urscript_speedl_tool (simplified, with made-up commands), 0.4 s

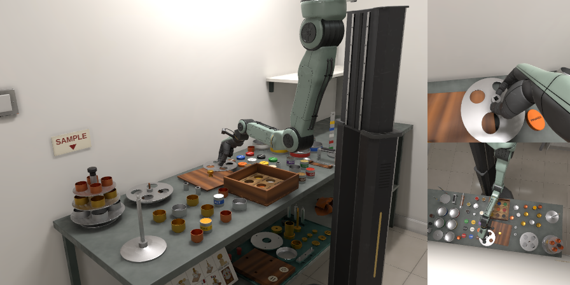R 13 621 1741, -38 92 -9, -19 1 98, 11, tips 21 36 149, 21 78 150, 8 54 76, -14 51 67. Camera 657, -1 28 96, 100 4 0

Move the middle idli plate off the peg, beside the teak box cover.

speedl(in_tool([0.035, -0.003, -0.077, 0.00, 0.00, -0.01]), a=5)
rq_move(206)
set_thumb([-0.002, -0.024, 0.000])
set_index([-0.003, 0.022, 0.000])
set_middle([0.000, -0.001, 0.011])
set_ring([0.000, -0.003, 0.010])
